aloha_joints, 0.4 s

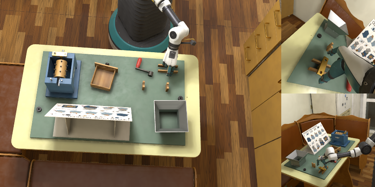R joints 37 -9 48 -37 -60 54, 629 -202 76, 0 0 -100, 78 -62 0, 95, tips 15 -9 124, 24 100 126, 7 102 126, -10 40 66, -22 39 59. Torso joints 399. Base. Camera 1202 -860 1817, -27 22 -94, 47 88 8
[0.646, -0.156, 0.835, -0.637, -1.040, 0.943, 0.98, 0.015, -0.009, 0.124, 0.024, 0.100, 0.126, 0.007, 0.102, 0.126, -0.010, 0.040, 0.066, -0.022, 0.039, 0.059, 0.399, 0.000, 0.000, 0.000]

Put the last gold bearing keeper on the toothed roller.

[0.659, -0.149, 0.735, -0.665, -0.968, 1.008, 0.99, 0.015, -0.009, 0.124, 0.024, 0.102, 0.126, 0.007, 0.102, 0.126, -0.010, 0.040, 0.066, -0.021, 0.039, 0.060, 0.399, 0.000, 0.000, 0.000]
